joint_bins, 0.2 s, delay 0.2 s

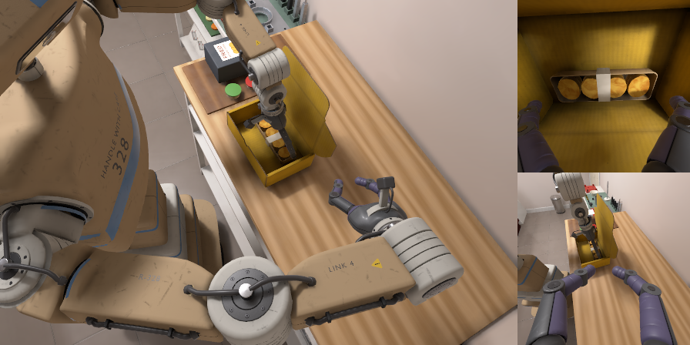R joints 105 23 -104 38 -70 67 121, 527 -168 343, -1 82 -58, 100 0 -1, 25, tips 0 -21 146, 0 21 147. L joints 90 5 -116 74 -65 -6 91, 470 144 55, 20 7 -98, -35 94 0, 126, tips 0 98 130, 0 -96 133. Torso joints 587. Base. Camera 274 -405 936, 12 43 -90, 99 -15 6

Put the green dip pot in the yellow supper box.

130 127 126 127 129 130 129 50 128 128 128 128 128 128 140 158 130 166 123 132 158 255 128 122 132 128 135 132 126 128 128 128
